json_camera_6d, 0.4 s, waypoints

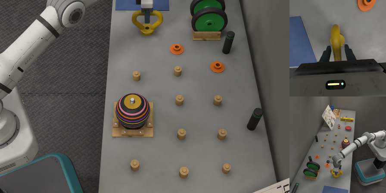R 10 -338 1541, 1 56 83, 0 83 -56, 42. Camera 2041, 0 -56 -83
{"arm": {"position": [0.010, -0.338, 1.541], "rotation": [1.000, -0.004, -0.005, 0.000, 0.832, -0.555], "gripper": 0.042}}

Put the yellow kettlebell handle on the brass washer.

{"arm": {"position": [0.010, -0.338, 1.541], "rotation": [1.000, -0.004, -0.005, 0.001, 0.832, -0.555], "gripper": 0.004}}
